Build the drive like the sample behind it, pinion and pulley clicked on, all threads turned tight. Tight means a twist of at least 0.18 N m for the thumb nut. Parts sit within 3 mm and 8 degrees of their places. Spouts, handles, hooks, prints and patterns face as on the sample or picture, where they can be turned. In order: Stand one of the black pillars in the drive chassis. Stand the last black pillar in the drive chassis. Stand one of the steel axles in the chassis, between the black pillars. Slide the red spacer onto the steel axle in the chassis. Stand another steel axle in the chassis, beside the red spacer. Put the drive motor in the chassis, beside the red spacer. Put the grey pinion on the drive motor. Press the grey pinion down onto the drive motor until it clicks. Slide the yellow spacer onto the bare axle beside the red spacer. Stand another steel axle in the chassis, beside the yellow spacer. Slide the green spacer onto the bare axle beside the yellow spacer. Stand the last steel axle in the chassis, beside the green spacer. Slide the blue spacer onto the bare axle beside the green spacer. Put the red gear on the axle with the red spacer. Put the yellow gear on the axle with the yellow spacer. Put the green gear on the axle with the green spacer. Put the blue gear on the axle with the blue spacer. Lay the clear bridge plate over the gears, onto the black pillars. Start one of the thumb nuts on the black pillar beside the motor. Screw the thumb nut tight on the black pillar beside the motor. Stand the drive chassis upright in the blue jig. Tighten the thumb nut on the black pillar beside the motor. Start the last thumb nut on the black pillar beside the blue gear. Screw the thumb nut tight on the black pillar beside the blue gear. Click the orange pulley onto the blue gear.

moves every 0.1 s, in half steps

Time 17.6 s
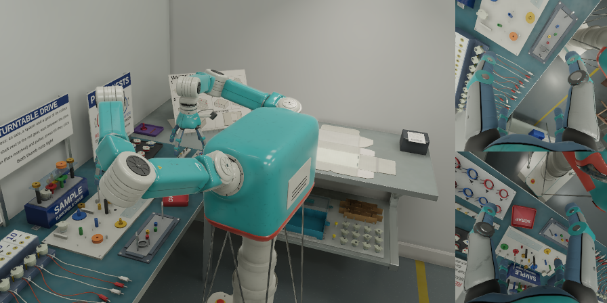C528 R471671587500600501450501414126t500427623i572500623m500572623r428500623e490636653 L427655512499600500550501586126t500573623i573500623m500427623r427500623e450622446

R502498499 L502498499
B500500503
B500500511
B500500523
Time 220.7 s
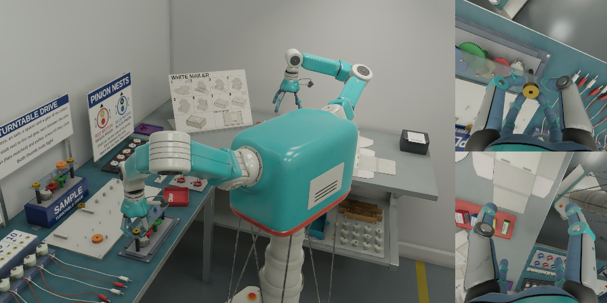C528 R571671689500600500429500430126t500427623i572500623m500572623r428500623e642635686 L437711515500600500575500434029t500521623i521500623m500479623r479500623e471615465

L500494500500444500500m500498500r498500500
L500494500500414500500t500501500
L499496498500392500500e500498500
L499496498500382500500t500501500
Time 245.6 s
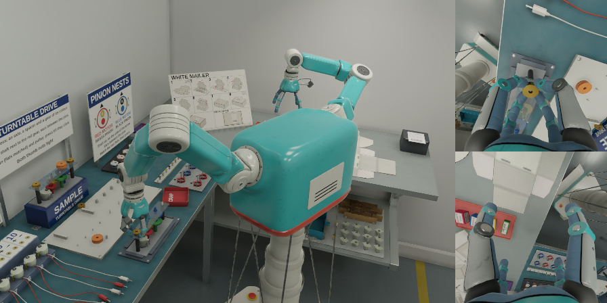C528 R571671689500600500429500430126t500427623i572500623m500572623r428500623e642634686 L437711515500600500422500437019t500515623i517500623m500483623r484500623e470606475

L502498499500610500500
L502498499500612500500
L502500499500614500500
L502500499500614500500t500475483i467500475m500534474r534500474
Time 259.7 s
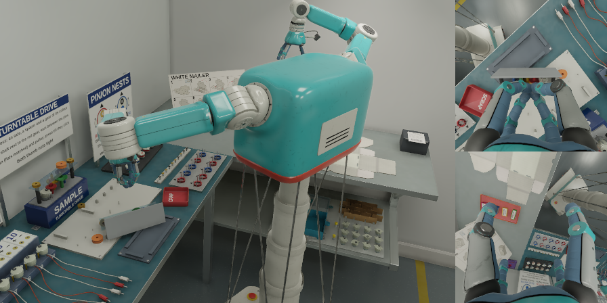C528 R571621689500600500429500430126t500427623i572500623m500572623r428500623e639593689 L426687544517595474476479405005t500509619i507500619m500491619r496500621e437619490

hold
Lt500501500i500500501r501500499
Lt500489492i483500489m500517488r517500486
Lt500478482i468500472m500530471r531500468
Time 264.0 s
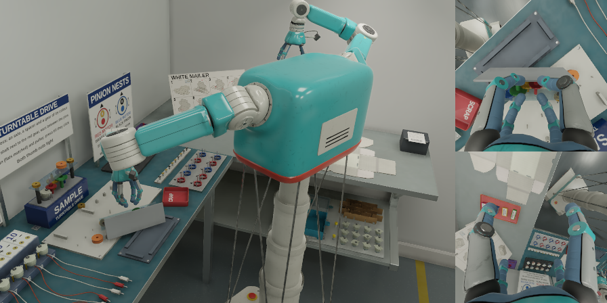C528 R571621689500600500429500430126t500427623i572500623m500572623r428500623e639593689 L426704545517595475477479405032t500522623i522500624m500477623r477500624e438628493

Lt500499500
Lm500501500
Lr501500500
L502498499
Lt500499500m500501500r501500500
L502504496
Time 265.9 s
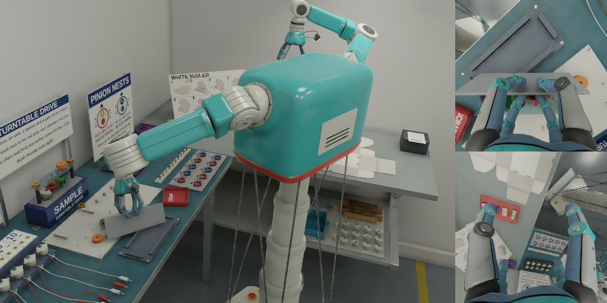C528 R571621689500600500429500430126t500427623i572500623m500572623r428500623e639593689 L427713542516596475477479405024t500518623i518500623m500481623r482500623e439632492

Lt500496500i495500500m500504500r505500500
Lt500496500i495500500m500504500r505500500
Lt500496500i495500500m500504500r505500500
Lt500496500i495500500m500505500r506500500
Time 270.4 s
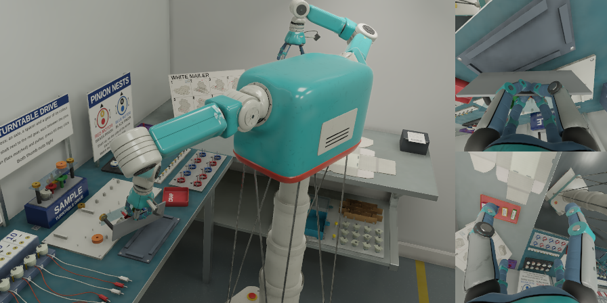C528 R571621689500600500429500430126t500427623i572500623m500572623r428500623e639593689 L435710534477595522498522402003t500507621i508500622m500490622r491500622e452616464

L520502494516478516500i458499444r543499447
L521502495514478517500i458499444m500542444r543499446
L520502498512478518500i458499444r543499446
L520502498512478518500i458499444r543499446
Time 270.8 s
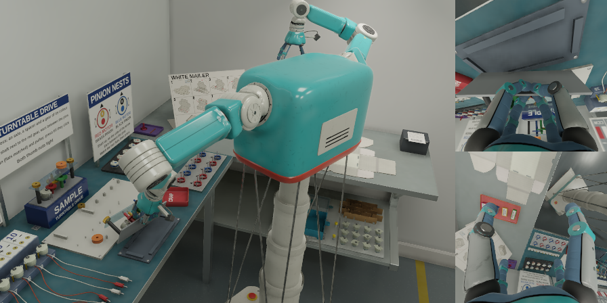C528 R571621689500600500429500430126t500427623i572500623m500572623r428500623e639593689 L438711533462589526511532406003t500507621i508500622m500490622r491500622e459623459

L520502498512478518500i458499444r543499446
L519504499510480518500i458499444r543499446
L518504502509482516500i458499444r543499447
L517502503509484516500i458499444r543499447
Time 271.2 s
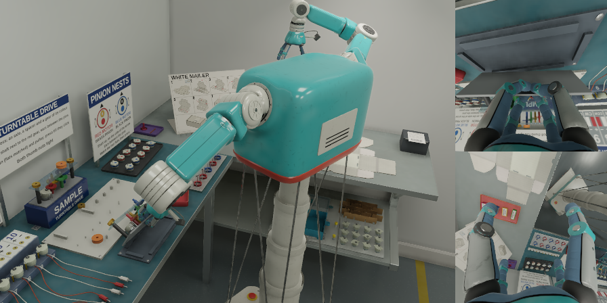C528 R571621689500600500429500430126t500427623i572500623m500572623r428500623e639593689 L442713533448582525521541411003t500507621i508500622m500490622r491500622e468634456

L514500503507484514500i458499444r543499447
L513500501505488511500i458499444r543498447
L508500502504492509500t500471473i458499444r543498447
L506500501502494506500i458499444r543498447
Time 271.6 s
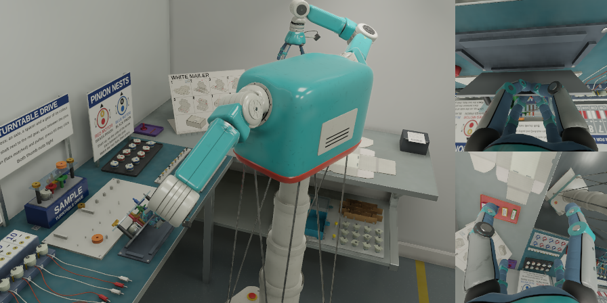C528 R571621689500600500429500430126t500427623i572500623m500572623r428500623e639593689 L444714533440576523525546415003t500507621i508500622m500490622r491500622e474641455

Li458499444r543498447
Li458499444r543498447
Li458499443m500542443r543498446
L502496499i458499443r543498446
L503498498501500504500i458499443r543498446
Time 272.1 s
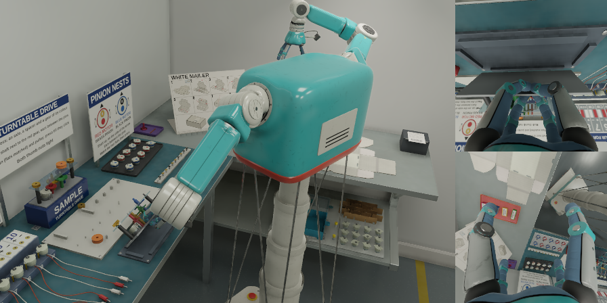C528 R571621689500600500429500430126t500427623i572500623m500572623r428500623e639593689 L444714533439576522526546415003t500507621i508500622m500490622r491500622e475643455

L503502498502502506500i458499443r543498446
L505504497503502508500i458499443r543498446
L505506497505500511500i458499443r543498446e513510498
L505508497505500514500t500472474i458498443r543498447
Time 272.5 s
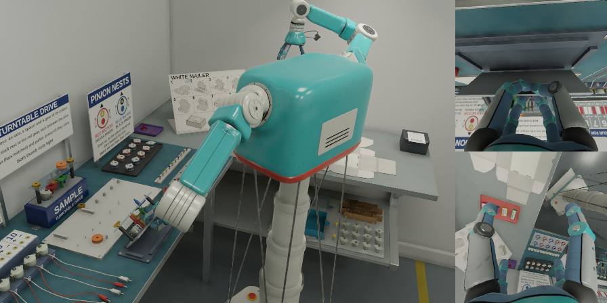C528 R571621689500600500429500430126t500427623i572500623m500572623r428500623e639594689 L445716532434571524523550416003t500507621i508500622m500490622r491500622e478644455

L505510497505500514500i458498443r543498447
L507510495504500512500i458498443r543498447
L505510497504500512500i458498443r543498447
L504508499505500511500i458498443r543498447
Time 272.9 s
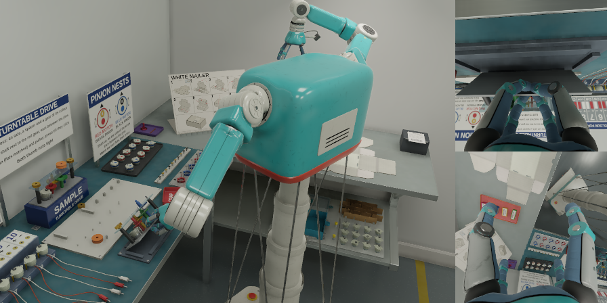C528 R571621689500600500429500430126t500427623i572500623m500572623r428500623e639594689 L445719532428564526518554418003t500507621i508500622m500490622r491500622e482648454

L507506500503500508500i458498443r543498447
L504504499502500506500i458498443r543498447
L502504499t500477482i462499460m500538460r538499463
Lt500492495i484499490m500517490r516499491
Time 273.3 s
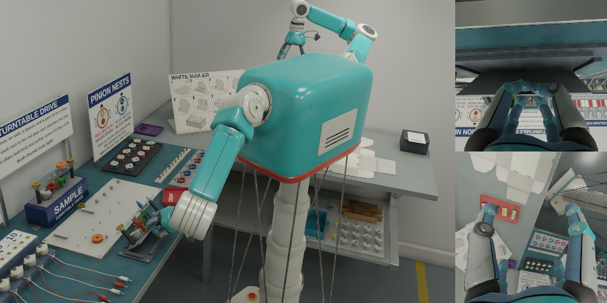C528 R571621689500600500429500430126t500427623i572500623m500572623r428500623e639594689 L446720532426562527517555418004t500507621i508500622m500490622r491500622e485650455

Lt500501500i501500500m500499500r499500500
Lt500502500i502500500m500498500r498500500
Lt500502500i503500500m500497500r497500500
Lt500501499
Lt500501499
Li501500500m500500499r500500499
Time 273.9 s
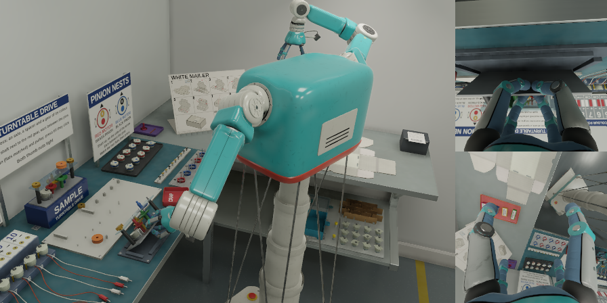C528 R571621689500600500429500430126t500427623i572500623m500572623r428500623e639594689 L446720532426562527516555418011t500511621i511500622m500486623r487500623e485650455

hold
hold
hold
L500496500
L500494500t500499500
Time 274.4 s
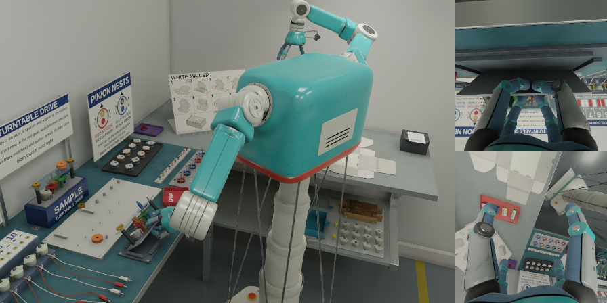C528 R571621689500600500429500430126t500427623i572500623m500572623r428500623e639594689 L446720532426562527517555418012t500511621i511500622m500486622r487500622e485650455

L500492500
L503494498
L506494498
L506492498
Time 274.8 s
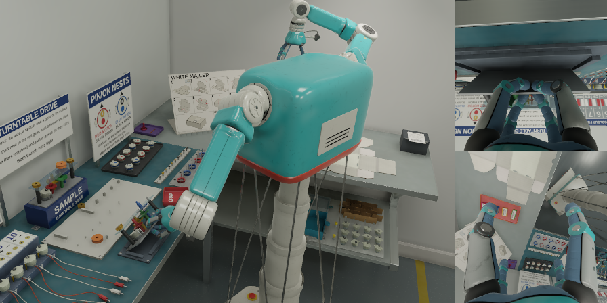C528 R571621689500600500429500430126t500427623i572500623m500572623r428500623e639594689 L446719532426562527517555418012t500511621i511500622m500486622r487500622e486650454

L506494498
L506500498m500501500
L506504498t500499499
L506506498
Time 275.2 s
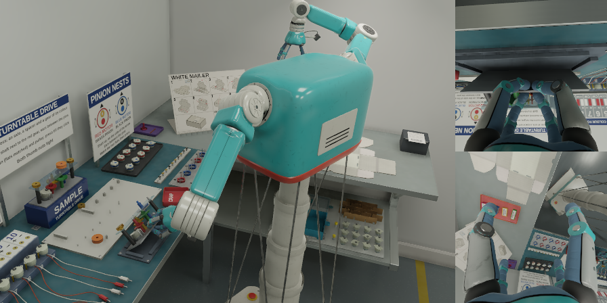C528 R571621689500600500429500430126t500427623i572500623m500572623r428500623e639594689 L447719531426562527516555418012t500511621i511500622m500486622r487500622e486650454

L506508498
L506510498
L506510498
L505510497
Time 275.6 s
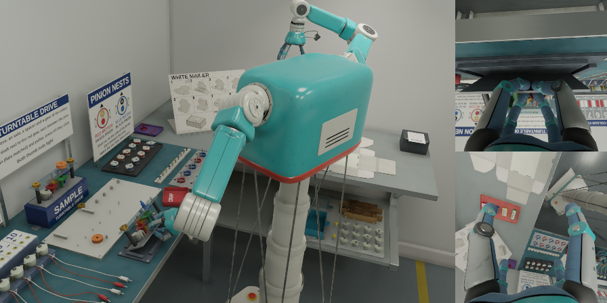C528 R571621689500600500429500430126t500427623i572500623m500572623r428500623e639594689 L449722531426562527516555418011t500511621i511500622m500486622r487500622e488651454

L503510498t500498499
L502508499
L502506499
L500504500
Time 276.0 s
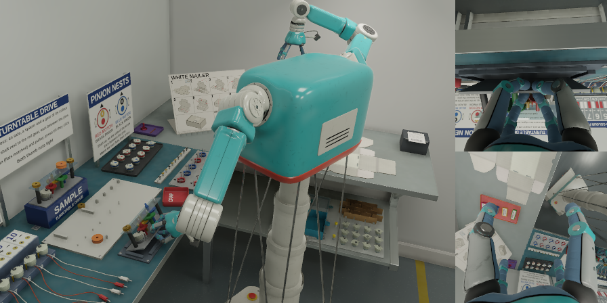C528 R571621689500600500429500430126t500427623i572500623m500572623r428500623e639594689 L449724531426562527517555418011t500511620i512500622m500486622r487500622e489652455

L500502500t500497499r500500501
hold
hold
Lm500501500r501500500
Lt500497498
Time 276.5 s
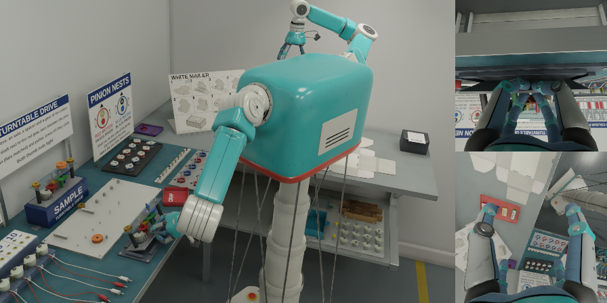C528 R571621689500600500429500430126t500427623i572500623m500572623r428500623e639594689 L450724530426562527517555418011t500511621i512500623m500486622r487500623e489652455

L498500501
L498502501t500496498m500501500
L498504501r501500499
L498504501
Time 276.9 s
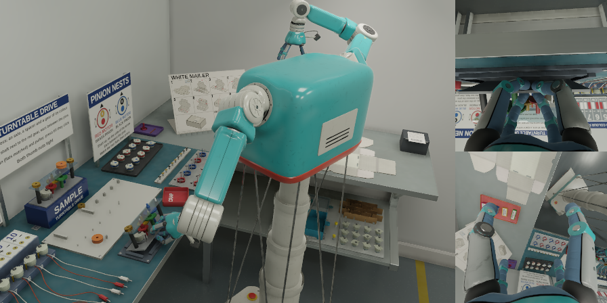C528 R572621689500600500429500430126t500427623i572500623m500572623r428500623e639594689 L450725530426562527517555418012t500511621i512500623m500486623r487500623e489653455

L498504501
L500502500
L502500499r502500499
L503500498t500495497m500502499
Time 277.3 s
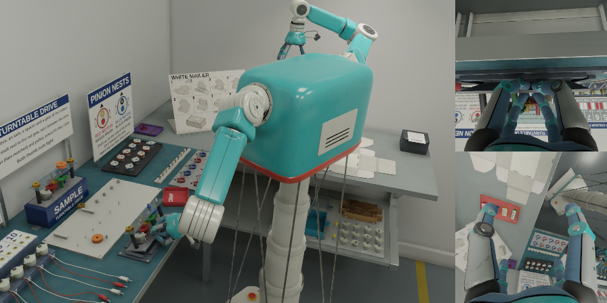C528 R571621689500600500429500430126t500427623i572500623m500572623r428500623e639594689 L450725530426561527516556419012t500511621i511500622m500485623r486500623e490653455

L506500498
L508500497
L509500496t500495497m500503499r503500499
L508498497
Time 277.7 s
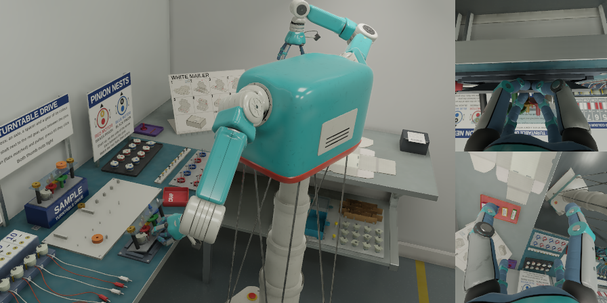C528 R571621689500600500429500430126t500427623i572500623m500572623r428500623e639594689 L451726530426561527516556418012t500511621i511500622m500485623r486500623e491653455

L508498497t500494497
L508498497m500504498
L508498497r504500499
L508498497
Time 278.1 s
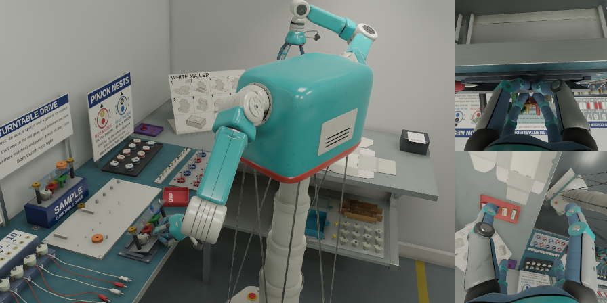C528 R571621689500600500429500430126t500427623i572500623m500572623r428500623e639594689 L452726530426561527516555418012t500511621i511500622m500485623r486500623e492653454

Lt500494496m500505498r504500498
hold
Lt500493496
Lr505500498
Lt500493496m500505498
L504498499m500505497
L508498497m500506497
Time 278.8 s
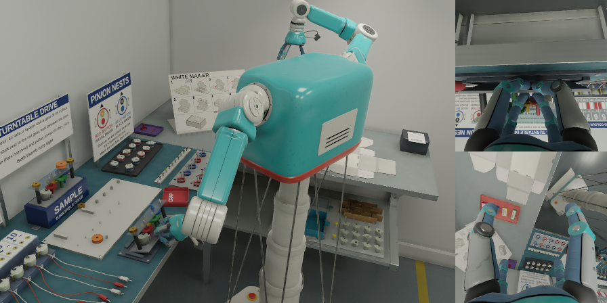C528 R571621689500600500429500430126t500427623i572500623m500572623r428500623e639594689 L453726529426561527516556418012t500510621i511500622m500485623r486500623e492653454

L512500496500500500500
L514502495r506500497
L514504495t500493495
L513506494t500497497i506500500m500503498r502500498
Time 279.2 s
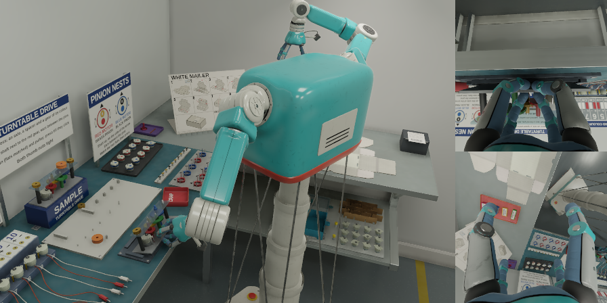C528 R571621689500600500429500430126t500427623i572500623m500572623r428500623e639594689 L455726529425561527516556419012t500511621i512500623m500485623r486500623e494653454

L511508495t500499498i508500500m500501498r500500498
L509508496t500501498i508500500r499500498
L506504498t500501499i504500501m500499499r499500499
L508502497t500502500i501500501m500499500r498500500
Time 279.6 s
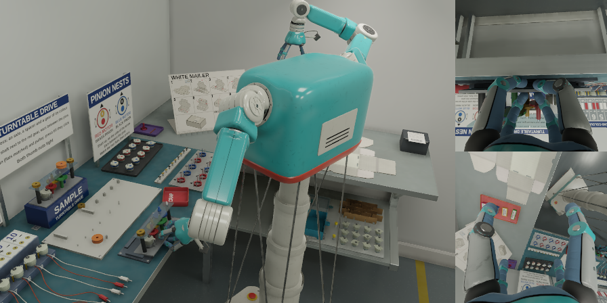C528 R571621689500600500429500430126t500427623i572500623m500572623r428500623e639594689 L457728528425561527516556419016t500514620i518500622m500484621r485500621e496654454

L511500498t500503501i502500501m500499500r497500501
L514500495t500499500i494500497m500506498r505500498
L514500495
L514498495t500498500r506500498
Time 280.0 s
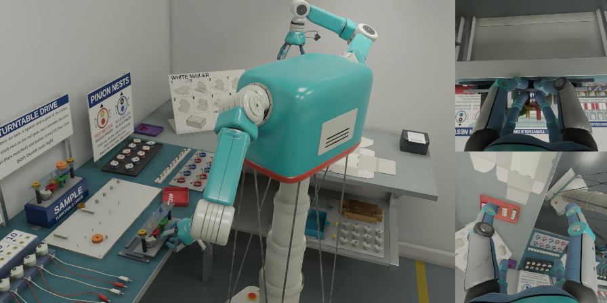C528 R571621689500600500429500430126t500427623i572500623m500572623r428500623e639594689 L459728527426561527516556418016t500514620i514500621m500485621r486500621e497654453

L511494495
L509494496t500505503i506500503m500495503r494500503
hold
Lt500504502m500494503
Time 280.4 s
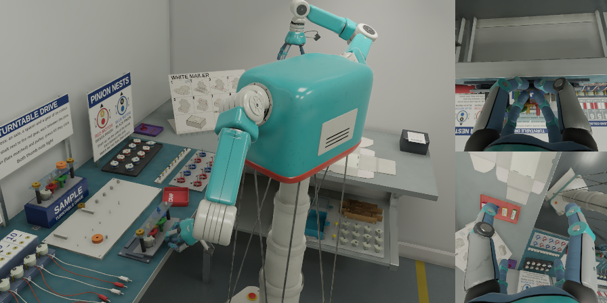C528 R571621689500600500429500430126t500427623i572500623m500572623r428500623e639594689 L461728527426561527516555418019t500517623i516500622m500484622r485500622e498653453

hold
hold
hold
L502494499t500497500i498500500m500503500r502500500
L502490499t500495500i496500500m500505500r504500500
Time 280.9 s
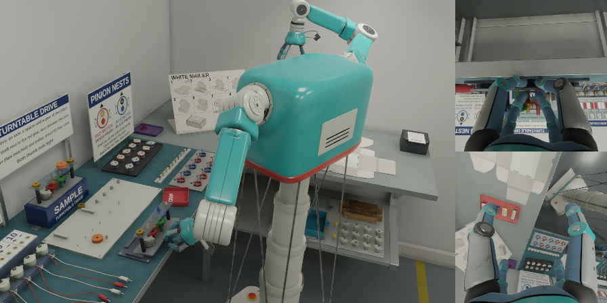C528 R571621689500600500429500430126t500427623i572500623m500572623r428500623e639594689 L461727527426561527516555418021t500517623i517500623m500483623r483500623e498653452

L502488499t500495500m500505500
L498490501t500495500i496500500m500505500r505500500
L496494501i495500500m500504500r505500500
L492498503t500491496i487500494m500514493r513500494
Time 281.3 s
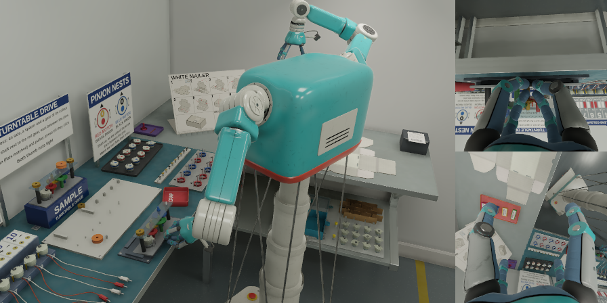C528 R571621689500600500429500430126t500427623i572500623m500572623r428500623e639594689 L461726527426561527516555418009t500511623i512500623m500488623r488500623e498652452

L491500504t500499500i497500500m500502500r502500500
L489500505
L488500504
L489498502i501500501e485500503
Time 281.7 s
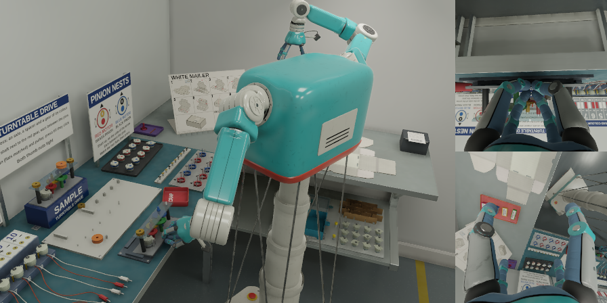C528 R571621689500600500429500430126t500427623i572500623m500572623r428500623e639594689 L458726528426561527516555418007t500510623i510500623m500490623r489500623e496653453

L489498502m500499500
L488498504
L488498504
L489498502
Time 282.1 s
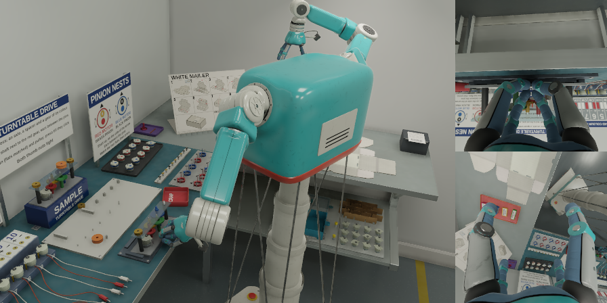C528 R571621689500600500429500430126t500427623i572500623m500572623r428500623e639594689 L456726528426561527517555418008t500511623i511500623m500490623r489500623e494653453

L489498502
L488498504
L489498505
L486498505
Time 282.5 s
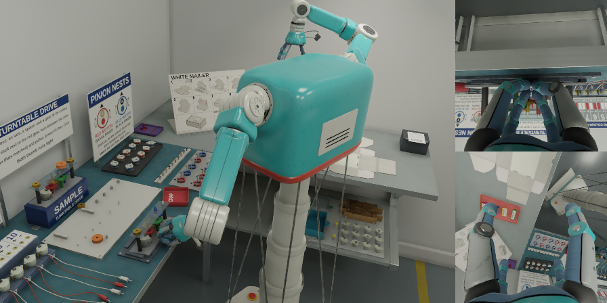C528 R572621689500600500429500430126t500427623i572500623m500572623r428500623e639594689 L455726529426562527517555418007t500510623i511500623m500490623r489500623e493653454

L485498506
L482498505
L480498506
L482500505
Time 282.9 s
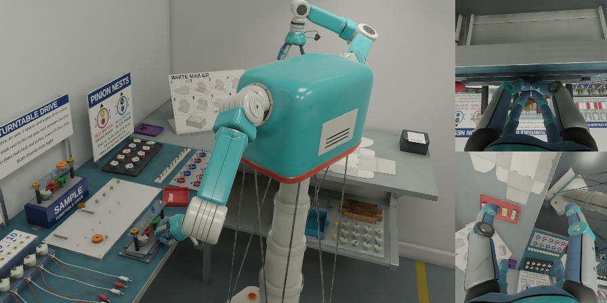C528 R571621689500600500429500430126t500427623i572500623m500572623r428500623e639594689 L452726530426561527516556418007t500510623i509500623m500490623r489500623e492653454

L494500502t500501500
Li502500501
L500500500i503500501
hold
Lt500502501
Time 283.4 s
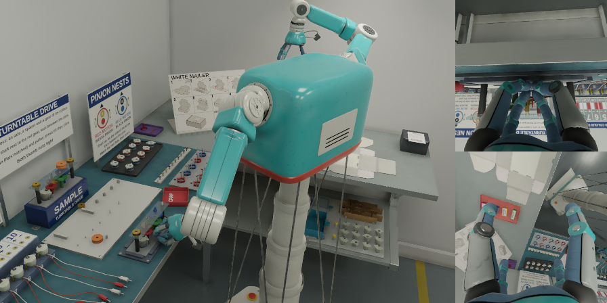C528 R571621689500600500429500430126t500427623i572500623m500572623r428500623e639594689 L452726530426561527516556418007t500510623i509500622m500490623r489500623e491653455

Li504500501
L502498499
L508494497i504500502
L515488494t500502501
L522480492t500500501
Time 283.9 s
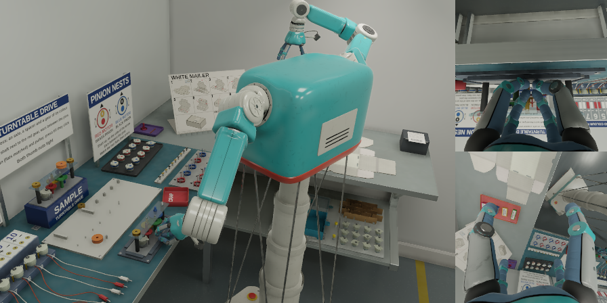C528 R571621689500600500429500430126t500427623i572500623m500572623r428500623e639594689 L454724529426561527516555418009t500512623i513500624m500490623r489500623e492653454

L523474494t500499500i499500500
L518466498499500496500i498500499
L512456499498498489500
L507444503497496485500e470468492
